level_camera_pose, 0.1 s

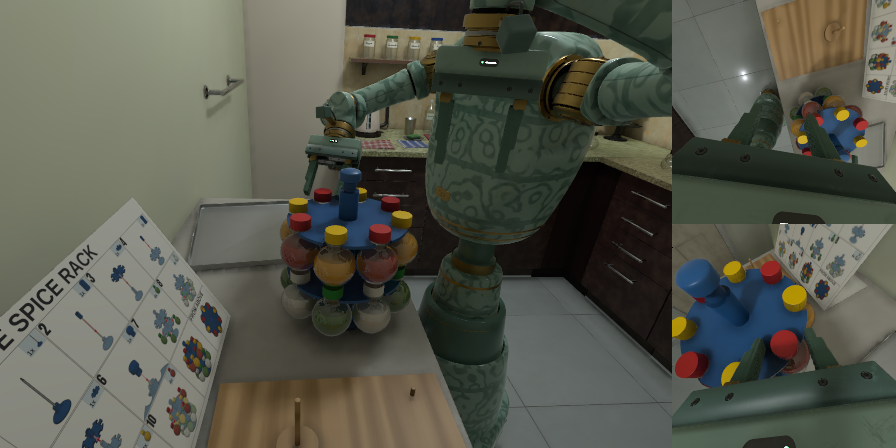R -14 276 749, -21 66 -72, -96 -1 27, 56. L 168 119 461, -1 100 0, -93 -1 37, 60. Base. Camera 510, 2 42 91, 100 -4 0
R496569437479566428404499527056 L542530365499600500407499537060 B500500500

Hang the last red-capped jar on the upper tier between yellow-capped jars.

R497567439479566428404499527056
